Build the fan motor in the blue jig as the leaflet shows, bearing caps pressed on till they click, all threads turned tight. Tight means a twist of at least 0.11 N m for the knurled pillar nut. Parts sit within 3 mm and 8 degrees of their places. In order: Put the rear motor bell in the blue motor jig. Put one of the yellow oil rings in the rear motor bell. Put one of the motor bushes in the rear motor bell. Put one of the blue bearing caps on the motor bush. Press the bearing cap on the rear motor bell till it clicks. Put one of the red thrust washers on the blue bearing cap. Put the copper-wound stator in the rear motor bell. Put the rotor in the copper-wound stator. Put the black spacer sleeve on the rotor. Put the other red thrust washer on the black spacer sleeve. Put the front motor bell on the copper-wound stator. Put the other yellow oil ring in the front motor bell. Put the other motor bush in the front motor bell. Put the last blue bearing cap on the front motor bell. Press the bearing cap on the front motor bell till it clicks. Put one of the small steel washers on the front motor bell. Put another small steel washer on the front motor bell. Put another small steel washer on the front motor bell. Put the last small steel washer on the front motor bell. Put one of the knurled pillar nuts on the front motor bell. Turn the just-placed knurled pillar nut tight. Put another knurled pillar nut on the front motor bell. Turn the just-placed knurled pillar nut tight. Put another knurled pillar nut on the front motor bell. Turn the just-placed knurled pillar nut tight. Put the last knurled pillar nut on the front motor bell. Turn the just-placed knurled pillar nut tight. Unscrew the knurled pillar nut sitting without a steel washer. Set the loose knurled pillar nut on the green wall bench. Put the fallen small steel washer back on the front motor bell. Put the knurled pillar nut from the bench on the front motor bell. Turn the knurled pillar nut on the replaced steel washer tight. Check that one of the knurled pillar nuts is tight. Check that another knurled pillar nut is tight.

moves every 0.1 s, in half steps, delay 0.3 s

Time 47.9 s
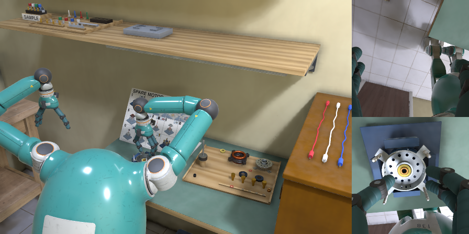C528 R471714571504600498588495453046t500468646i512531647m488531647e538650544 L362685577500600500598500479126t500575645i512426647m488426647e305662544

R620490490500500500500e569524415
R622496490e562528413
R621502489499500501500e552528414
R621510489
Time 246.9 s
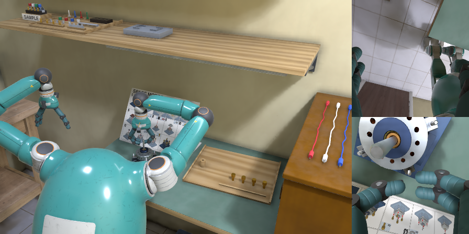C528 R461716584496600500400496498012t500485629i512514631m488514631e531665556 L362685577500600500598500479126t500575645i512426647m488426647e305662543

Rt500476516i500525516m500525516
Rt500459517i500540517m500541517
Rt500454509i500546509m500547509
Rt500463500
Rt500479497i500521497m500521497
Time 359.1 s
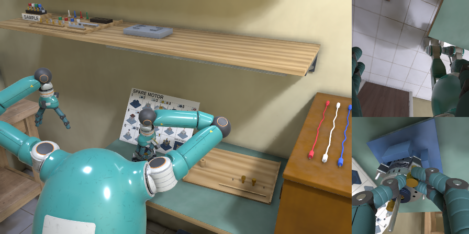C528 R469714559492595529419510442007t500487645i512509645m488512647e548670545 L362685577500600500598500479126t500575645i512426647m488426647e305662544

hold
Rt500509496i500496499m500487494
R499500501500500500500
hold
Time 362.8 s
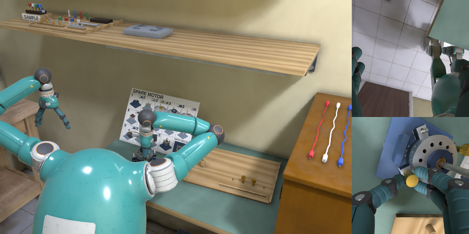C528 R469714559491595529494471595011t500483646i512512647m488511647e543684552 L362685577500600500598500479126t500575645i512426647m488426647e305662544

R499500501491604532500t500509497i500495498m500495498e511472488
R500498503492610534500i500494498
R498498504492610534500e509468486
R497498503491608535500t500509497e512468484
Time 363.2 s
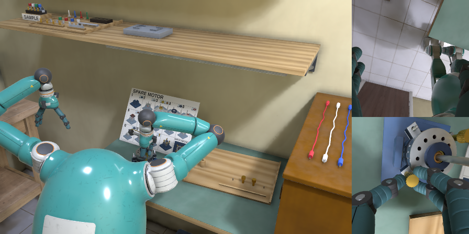C528 R469714559491595528546479586009t500485645i512512646m488510646e544681551 L362685577500600500598500479126t500575645i512426647m488426647e305662544

R500498503491608535500t500510496m500495498
R498500504489608533500t500511495i500494497m500494497
R498500504489608533500e502482493
R500498503492608534500
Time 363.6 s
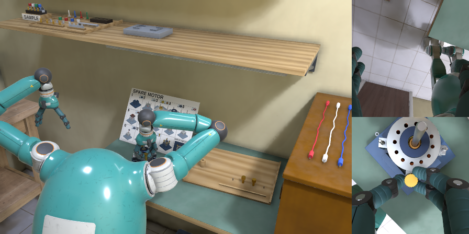C528 R468714559491595529597502524008t500485646i512511646m488510646e546676548 L362685577500600500598500479126t500575645i512426647m488426647e305662544

R501498504492610534500i500495498m500493498
R501498504491610535500t500511495
R501498504491610535500
R503500503492608534500
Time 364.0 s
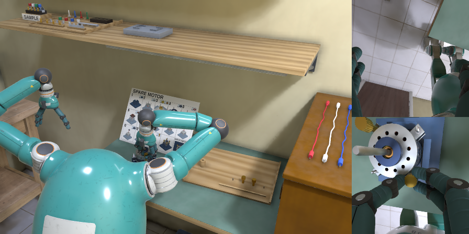C528 R468714559492595529581523447008t500486645i512510645m488511646e546673547 L362685577500600500598500479126t500575645i512426647m488426647e305662544

R503500503492608534500m500491497e504484489
R501500501491608535500
R501500501491610535500i500496500m500489496
R501500501491610535500
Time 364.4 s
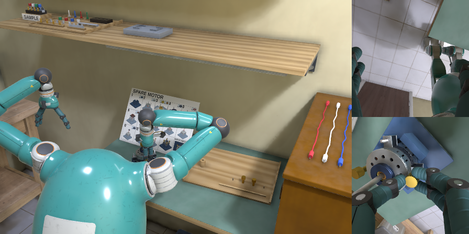C528 R469714559491595529499529404008t500486645i512510645m488513647e547670545 L362685577500600500598500479126t500575645i512426647m488426647e305662544

R501500501491610535500
R500502503491600532500e498518507
R500502503495562518500
R498500504498524507500t500508497m500488495
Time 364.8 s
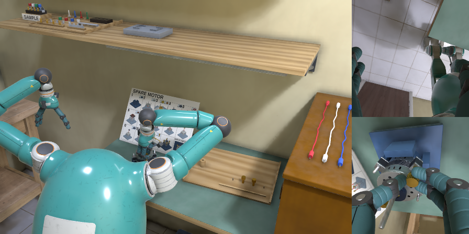C528 R469714559491595529425512435007t500488645i512510645m488513647e548668543 L362685577500600500598500479126t500575645i512426647m488426647e305662544

R498500504
R498500504501500501500
hold
R500500500500500500500
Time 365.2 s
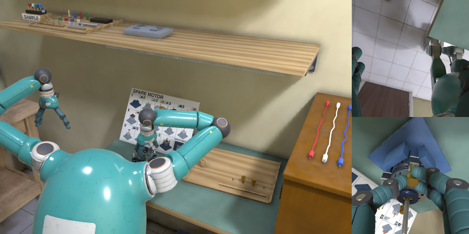C528 R469714559492596528413507451007t500488645i512510646m488513647e547670545 L362685577500600500598500479126t500575645i512426647m488426647e305662544

hold
hold
R500500503
Rt500507497i500498499m500490495
Rt500503499i500499500m500496498
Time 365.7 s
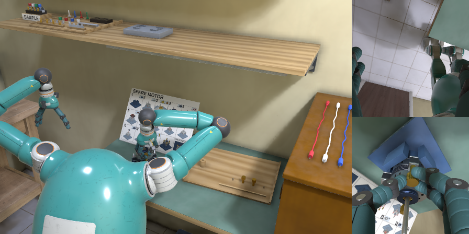C528 R469714559492596528413507451007t500487645i512509646m488513647e547670545 L362685577500600500598500479126t500575645i512426647m488426647e305662544

R498500504503494500500t500499500i500501500m500501500
R498500504506456489500t500498500i500502500m500502500
R497500505507416475500t500497500i500503500m500503500
R497502505509394468500t500496500i500504500m500504500
R497502503511388467500t500492500i500509500m500507499
R499502501511388467500t500494500i500509500e497510505
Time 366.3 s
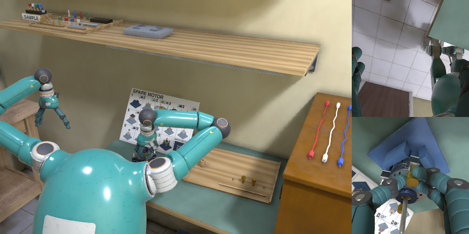C528 R469714559491595528433515427012t500485645i512513646m488515647e547672545 L362685577500600500598500479126t500575645i512426647m488426647e305662544

R500500500511390467500i500508501
R499500499509390465500i500503501
R497500497509390465500i500500501
R497500500511390467500t500499501i500498500
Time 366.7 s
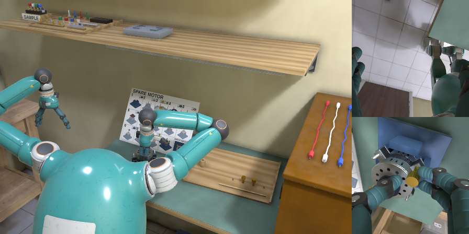C528 R469714560491595529513530405027t500478645i512522646m488521646e547674547 L362685577500600500598500479126t500575645i512426647m488426647e305662544

R499500499511388467500
R500502497511390467500
R500500497511392467500e497504503
R499500499509390465500e506484495
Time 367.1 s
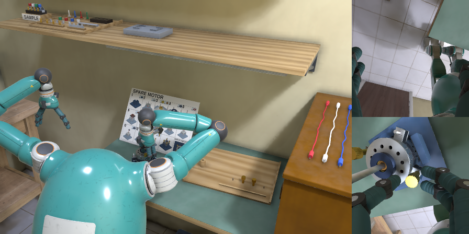C528 R468714560491595529584523450028t500477646i512522647m488522646e545678549 L362685577500600500598500479126t500575645i512426647m488426647e305662544

R499500499509388465500
R501500499511392467500e501500499
R501502499509390468500t500504500i500497500m500497500
R501500499508390466500t500506500i500495500m500496500
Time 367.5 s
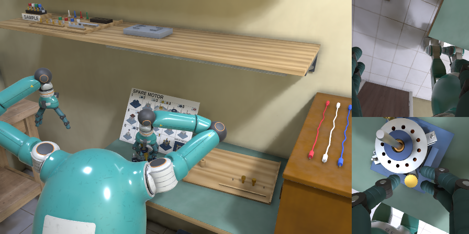C528 R468714559491595529598503520028t500477646i512522647m488522646e545677549 L362685577500600500598500479126t500575645i512426647m488426647e305662544

R501500499509390465500t500506500i500495500m500496500e492524512
R501500499511390467500t500506500i500495500m500496500
R503502500509392468500t500506500i500495500m500496500
R503500500511390467500t500501500i500495500m500496500e499510501
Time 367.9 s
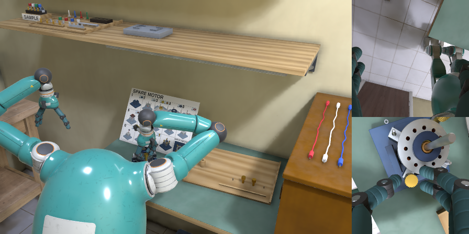C528 R469714559491595529540477589019t500482646i512518647m488519646e544680550 L362685577500600500598500479126t500575645i512426647m488426647e305662544

R501500501509394468500i500495500m500496500e501500499
R500500503506432479500i500499500m500495500
R501502501502480493500
R500500500498534510500m500495500e497504503
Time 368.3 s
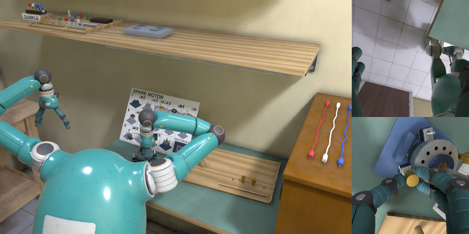C528 R469714559491595529468470590013t500484646i512514647m488515646e544683551 L362685577500600500598500479126t500575645i512426647m488426647e305662544

R500500500494576524500m500495500e496510504
R497500500491596529500t500503499i500497499m500499500
R497502500490600531500t500508497i500494498m500498498
R497500500492600531500t500512495i500492497m500495497e505480493
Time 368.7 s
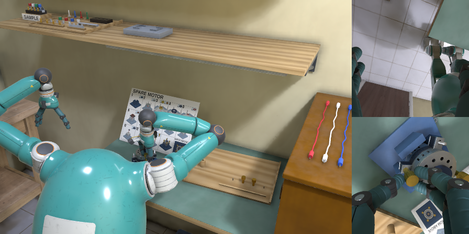C528 R469714559491595529475470592012t500483646i512513647m488510647e543684551 L362685577500600500598500479126t500575645i512426647m488426647e305662544

R499498501491596529500t500511496m500493497e509474489
R497498503484564512500e497464497
R497498505473526494500e487454503
R497498505467506487500i500493497e477448507
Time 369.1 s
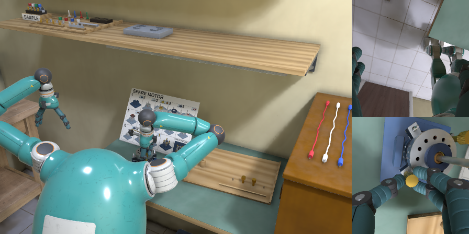C528 R469714559491595529542477588009t500485645i512512647m488510646e544681550 L362685577500600500598500479126t500575645i512426647m488426647e305662544

R497498505468500485500t500511495m500493497e475454508 Le499502501
R498498504478498490500
R499498501i500494498
hold
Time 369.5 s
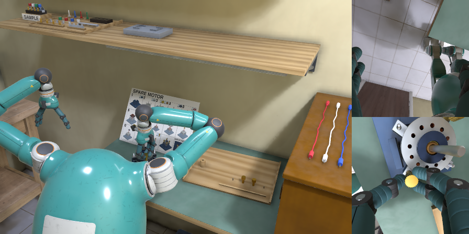C528 R468714559500599510559492580008t500486646i512511646m488510646e540671552 L362685577500600500598500479126t500575645i512426647m488426647e305662544

hold
R499498501500502500500
R500502500500506500500t500518491i500488495m500487494
R499504499500514500500t500528484i500480491m500479489e500492497
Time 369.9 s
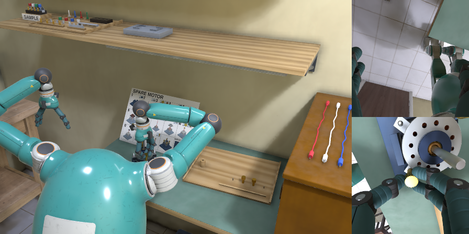C528 R468714559503600504558495581007t500486645i512510646m488510646e539670552 L362685577500600500598500479126t500575645i512426647m488426647e305662544

R499502501500540500500t500531481i500478489m500476487
R499502501500566500500t500530482
R498502504500580500500i500478489
R498502504500584500500e496480496
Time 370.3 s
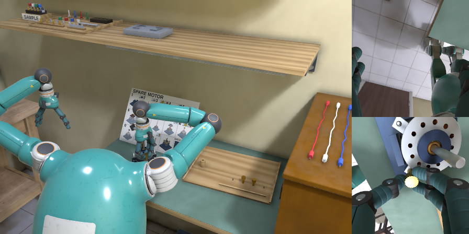C528 R468714559503600503570495571005t500487645i512510645m488509646e539668552 L362685577500600500598500479126t500575645i512426647m488426647e305662544

R498502504500584500500
R500502506500582500500
R500502506500584500500
R500502506500584500500e503482492
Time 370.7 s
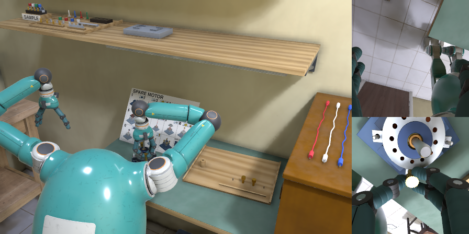C528 R468714559505600500598495518005t500488644i512510645m488509645e538665551 L362685577500600500598500479126t500575645i512426647m488426647e305663544

R501502507500584500500
R502502506503578500500
R502502506503548500500
R501502504500518500500
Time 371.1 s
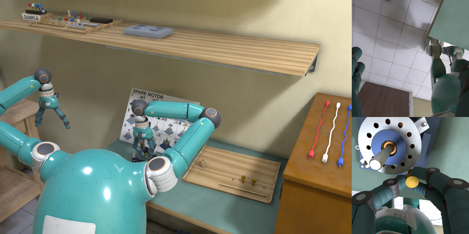C528 R468714560505600497590494458005t500488644i512510645m488509646e538661550 L362685577500600500598500479126t500575645i512426647m488426647e305662544

hold
hold
R502498506t500523488i500483493m500482491
R502496506503500500500t500508497i500494498m500494498
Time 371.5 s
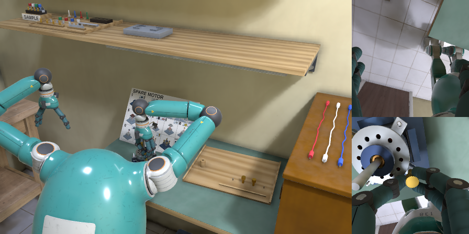C528 R468714560504600496579494439005t500488644i512510645m488509646e538660549 L362685577500600500598500479126t500575645i512426647m488426647e305662544

Rt500499500i500501500m500501500
R501498504501492501500t500498500i500502500m500501500
R501500504500454500500t500497499i500503499m500502499
R501500501500414500500t500496499i500503499m500502499e500512506
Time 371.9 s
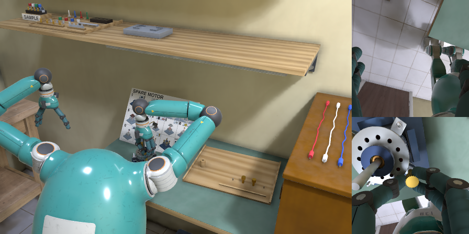C528 R468714560504600497579495439008t500487645i512511646m488511646e539660549 L362685577500600500598500479126t500575645i512426647m488426647e305662544

R500500500500394500500t500493501i500507500m500509500
R500500500500390500500t500494501i500508501m500509500
R500500497499392499500i500506501m500509500
R502500496499392499500i500502500m500503500e502520506
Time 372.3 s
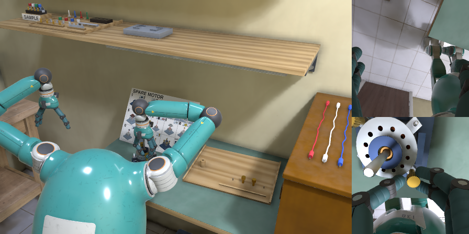C528 R468714560505600499599495486018t500482644i512516646m488516646e539662550 L362685577500600500598500479126t500575645i512426647m488426647e305662544

R502500496500392500500t500499500
R501500499500400500500t500504500i500496500m500496500
R501502499500436500500i500496500m500496500
Rt500505500i500496500m500495500
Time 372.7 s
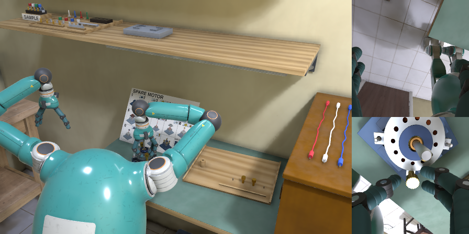C528 R468714559503600504572495569027t500478645i512521646m488523646e539667551 L362685577500600500598500479126t500575645i512426647m488426647e305662544

Rt500505500i500496500m500495500
Rt500504500i500496500m500495500
Rt500504500i500496500m500495500
Rt500499500i500496500m500495500
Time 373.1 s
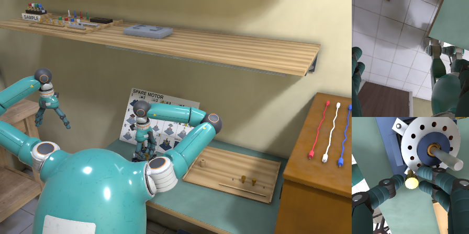C528 R468714559502600504558495581016t500484645i512516646m488517646e540670552 L362685577500600500598500479126t500575645i512426647m488426647e305662544

Rt500499500i500496500m500495500
Ri500496500m500501500
Ri500496500m500501500
Ri500495500
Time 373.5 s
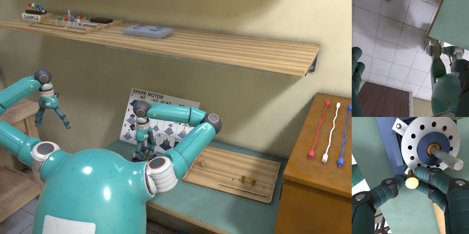C528 R468714559502600504559495581012t500484646i512512646m488514647e540670552 L362685577500600500598500479126t500575645i512426647m488426647e305662544

Ri500495500
Rt500505498i500497498m500495498
Rt500513495i500491496m500489496
Rt500517492i500488494m500486494
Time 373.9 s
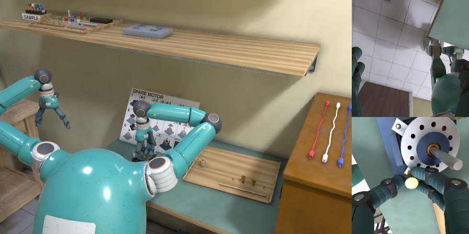C528 R468714559502600504559495581009t500485645i512508646m488513646e540670552 L362685577500600500598500479126t500575645i512426647m488426647e305662544

Rt500519491i500487494m500485494
Rt500521489i500487493m500482492
Ri500490495
Rt500521489m500480491
Ri500495498
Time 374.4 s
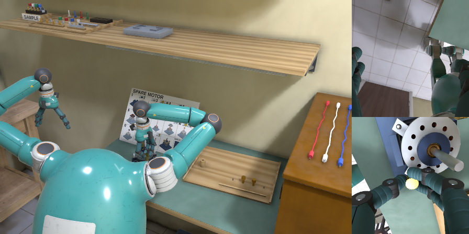C528 R468714559502600504559495581002t500488644i512501643m488513646e540670552 L362685577500600500598500479126t500575645i512426647m488426647e305662544

R500500500500504500500
R500502500500514500500t500522488i500494497m500478490
R499504501500540500500t500525486i500492496m500476488e497484497
R499502501500568500500t500527483i500490494m500473486
R499502501501582501500t500528482i500489494m500472485
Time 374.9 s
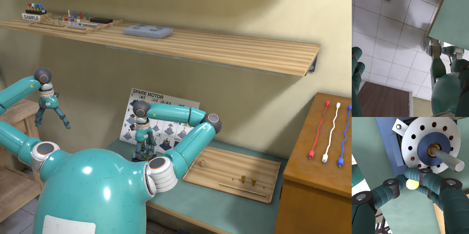C528 R468714559503600504561495579002t500488644i512500643m488513646e539670552 L362685577500600500598500479126t500575645i512426647m488426647e305662544

R500502503501582501500i500490495m500471485
R500502503500582500500t500527483
R498502504500584500500
R500500503501584501500i500492496m500470484e502480490
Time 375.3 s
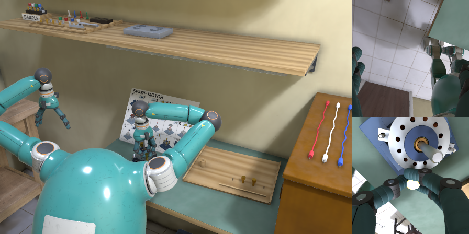C528 R468715560505600502594495534000t500490643i512499642m488514646e539666551 L362685577500600500598500479126t500575645i512426647m488426647e305662544

R500500503503584503500
R500500503501584501500
R501500504501578501500
R500500503501550501500i500494498m500468483
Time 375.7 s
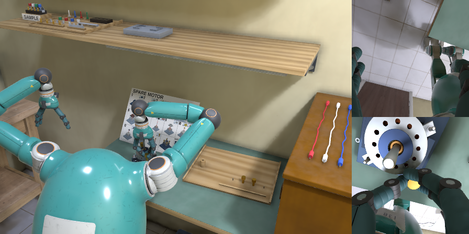C528 R468715560505600499598495480000t500490643i512499642m488514646e538662550 L362685577500600500598500479126t500575645i512426647m488426647e305663544

hold
hold
hold
Rt500526484i500495498m500467482
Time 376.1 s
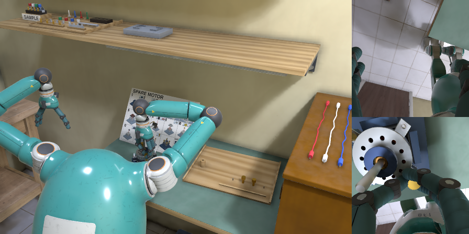C528 R468715560504600497580495440000t500491643i512498643m488515647e539661549 L362685577500600500598500479126t500575645i512426647m488426647e305663544

R500500500t500514493i500497499m500482493
R499498499t500500499i500499500m500499500
R499496496t500499500i500501500m500501500
Rt500498500i500503500m500502500
R497498497501484499500t500497500i500505500m500503499
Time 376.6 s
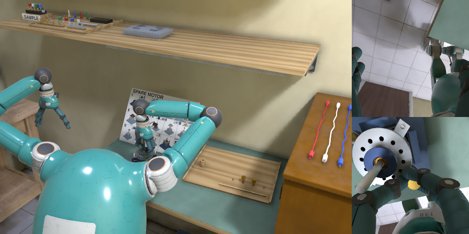C528 R468714560504600497580495440000t500490643i512498643m488516647e539661549 L362685577500600500598500479126t500575645i512426647m488426647e305663544

R497498497500456497500t500492501i500516502m500507500e494498505
R499500496499436499500i500524503m500507499
R502500496499426499500t500494501i500526503m500504499
R500502497499426499500t500496501i500522502m500499500
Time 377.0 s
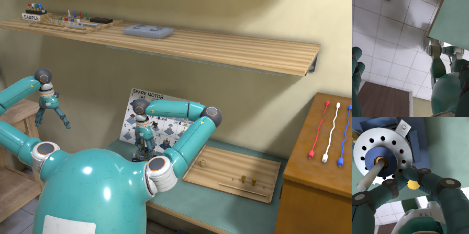C528 R468714560505600498588495452010t500485644i512502643m488520647e538661550 L362685577500600500598500479126t500575645i512426647m488426647e305662544

R499500499500426500500i500505501
R500500497500428500500i500497501
R500500497499428499500i500494501e503510503
R501500499499444499500t500504500i500496500m500494499
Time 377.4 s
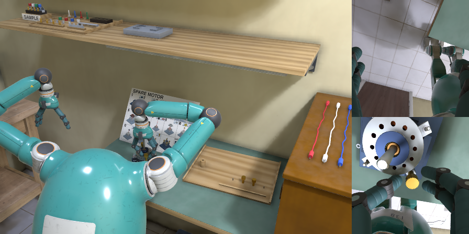C528 R468714560505600500600495498030t500479645i512528646m488523647e538664551 L362685577500600500598500479126t500575645i512426647m488426647e305662544

R500500500500474500500i500495500m500494500
Rt500504500i500495500
Rt500504500i500495500m500495500
R500500500500500500500t500504500i500495500m500495500
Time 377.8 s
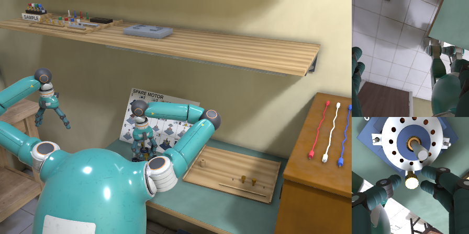C528 R468714559505600502591495542024t500480645i512522647m488520647e538666552 L362685577500600500598500479126t500575645i512426647m488426647e305662544

Rt500504500i500495500m500495500
Rt500504500i500495500m500499500
Rt500499500i500495500
Ri500495500
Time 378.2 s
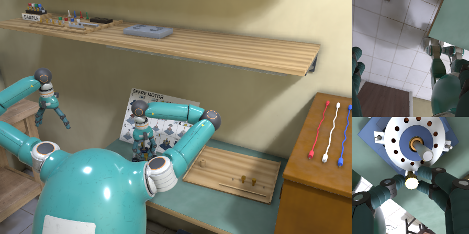C528 R468714559505600503590495543014t500485645i512516647m488515647e538666552 L362685577500600500598500479126t500575645i512426647m488426647e305662544

Ri500495500
Ri500494500
Ri500494500
Rt500506498i500496498m500494498
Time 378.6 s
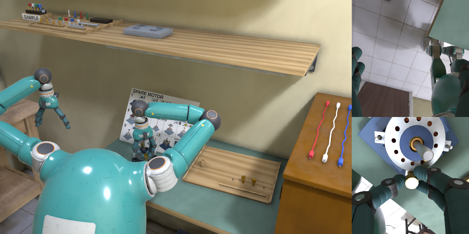C528 R468714559505600503590495543012t500484645i512510647m488515647e538666552 L362685577500600500598500479126t500575645i512426647m488426647e305662544

Rt500518492i500488493m500485494
Rt500523488i500484490m500481491
Rt500521489i500487493m500481491
Rt500522489i500492497m500478490
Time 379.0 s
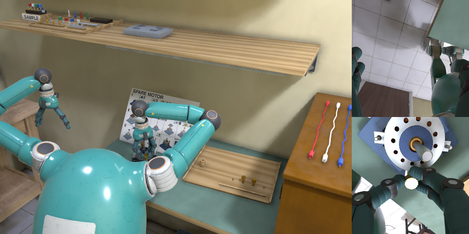C528 R468714559504600503590495543004t500487644i512502644m488513647e538666552 L362685577500600500598500479126t500575645i512426647m488426647e305662544

Rt500525486m500475488
Rt500527484i500492497m500473486
Rt500528482i500491495m500471485
Rt500529482
R501500501500502500500i500492496m500470484
R500502500500506500500
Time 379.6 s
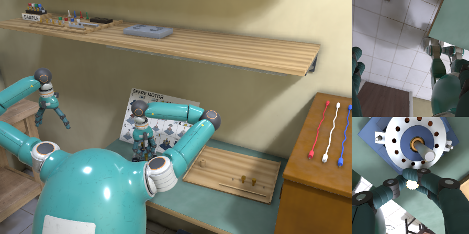C528 R468714559505600503590495543000t500489644i512497642m488513647e538666552 L362685577500600500598500479126t500575645i512426647m488426647e305662544

R500504500500524500500i500493497
R500504503501550501500
R500502503501566501500
R500502503501572501500i500495498m500469483
R501502504499572501500e501482492
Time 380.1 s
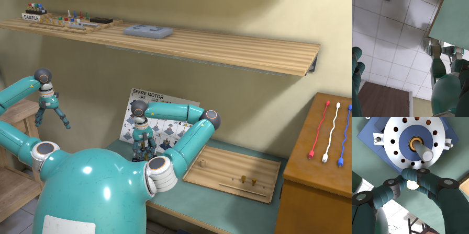C528 R468714559505600502595494531000t500489644i512497642m488514647e538665552 L362685577500600500598500479126t500575645i512426647m488426647e305662544

R501502504500572503500i500496498m500467482
R501502501501562501500
R501502501501542501500i500498499
R501502501500530500500
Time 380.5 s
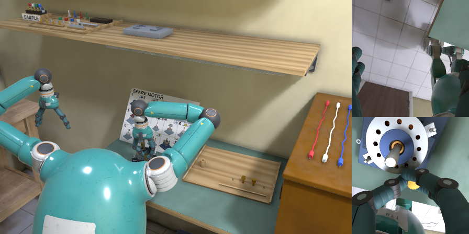C528 R468714560505600499598495480000t500490643i512496642m488515647e538662550 L362685577500600500598500479126t500575645i512426647m488426647e305662544

R501502501500526500500i500500501m500465481
R500502500500524500500
R501502501501524501500
R501502501501518501500m500464480
